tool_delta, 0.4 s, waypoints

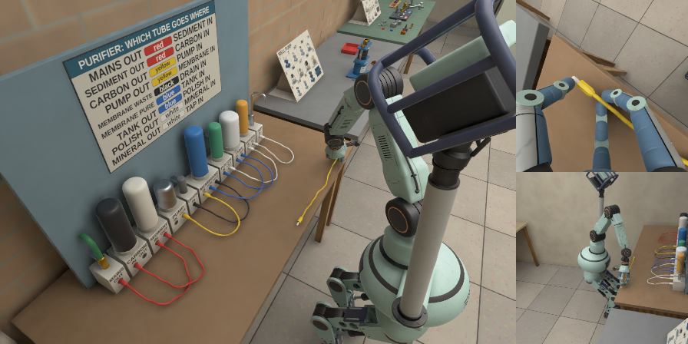R 368 938 1111, 29 85 44, -41 52 -75, 31, tips 0 -53 146, 8 3 147, -8 4 146. Base. Camera 1766, 0 68 73, 100 0 0

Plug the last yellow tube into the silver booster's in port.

R501498495525505502496t500501500i497500499m503500499 B500500500
